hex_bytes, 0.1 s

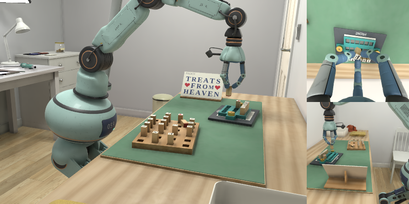R 304 209 1140, -1 100 1, 75 0 66, 16, tips 0 -16 146, 15 8 146, -14 8 146. Base. Camera 345, 1 24 97, 100 -3 0

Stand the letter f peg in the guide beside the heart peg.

7B389682C8017FF6B4FD7800800800800800800800800800800800800
